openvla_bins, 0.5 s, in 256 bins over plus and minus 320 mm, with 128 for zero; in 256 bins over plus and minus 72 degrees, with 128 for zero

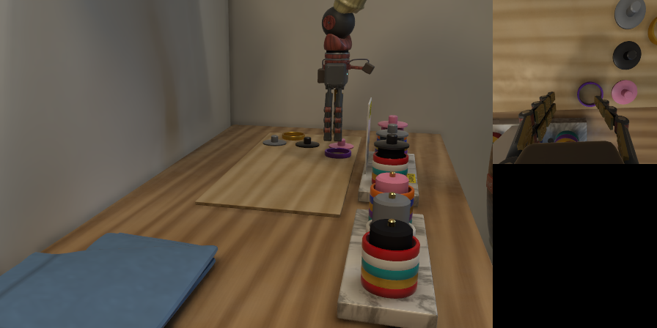R 234 -87 1347, 1 97 26, 27 -25 93, 84. Base. Camera 372, -1 -96 -27

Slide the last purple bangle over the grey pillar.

134 132 143 128 128 128 162 128 128 128
